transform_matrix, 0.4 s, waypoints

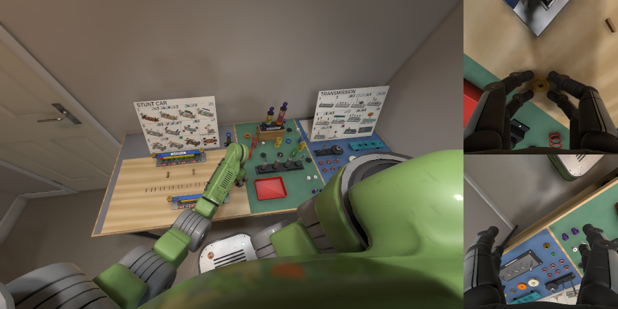R 112 -566 177, 0 0 -100, 68 73 0, 126, tips 18 -74 147, 18 74 147, -18 74 147, -18 -74 147. L 414 -143 26, -1 -1 -100, 84 54 -1, 21, tips 18 19 147, 18 -19 147, -18 -19 147, -18 19 147. Base. Camera 99 -23 788, 52 -16 -84, -29 -96 0
right matrix: -0.731 0.683 0.000 0.112 0.683 0.731 0.000 -0.566 0.000 0.000 -1.000 0.177; gripper: 0.126; thumb: 0.018 -0.074 0.147; index: 0.018 0.074 0.147; middle: -0.018 0.074 0.147; ring: -0.018 -0.074 0.147
left matrix: -0.544 0.839 -0.006 0.414 0.839 0.544 -0.005 -0.143 -0.001 -0.008 -1.000 0.026; gripper: 0.021; thumb: 0.018 0.019 0.147; index: 0.018 -0.019 0.147; middle: -0.018 -0.019 0.147; ring: -0.018 0.019 0.147
base: 0.000 0.000 0.000

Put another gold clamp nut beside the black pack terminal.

right matrix: -0.731 0.683 0.000 0.112 0.683 0.731 0.000 -0.566 0.000 0.000 -1.000 0.178
left matrix: -0.544 0.839 -0.005 0.414 0.839 0.544 -0.006 -0.143 -0.002 -0.007 -1.000 0.026; gripper: 0.004; thumb: 0.018 0.010 0.147; index: 0.018 -0.009 0.147; middle: -0.018 -0.011 0.147; ring: -0.018 0.011 0.147
